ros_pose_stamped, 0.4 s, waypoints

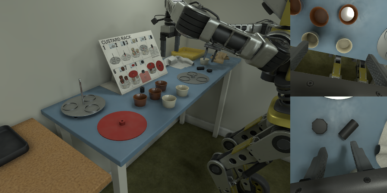R 444 -301 72, 11 27 -95, 96 21 18, 45. L 457 196 228, 0 0 -100, 0 -100 0, 110. Base. Camera -14 990 463, 55 -70 -46, -79 -62 0
right_pose: {position: {x: 0.4438, y: -0.3006, z: 0.0721}, orientation: {x: -0.613, y: -0.776, z: -0.145, w: 0.040}}
right_gripper: {position: 0.0450}
left_pose: {position: {x: 0.4566, y: 0.1956, z: 0.2275}, orientation: {x: 1.000, y: 0.000, z: 0.000, w: 0.000}}
left_gripper: {position: 0.1100}
base: {forward: 0.0000, left: 0.0000, turn_left: 0.000}

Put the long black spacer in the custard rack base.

right_pose: {position: {x: 0.4519, y: -0.2882, z: 0.0692}, orientation: {x: -0.720, y: -0.659, z: -0.207, w: 0.072}}
right_gripper: {position: 0.0510}
left_pose: {position: {x: 0.4566, y: 0.1956, z: 0.2276}, orientation: {x: 1.000, y: 0.000, z: 0.000, w: 0.000}}
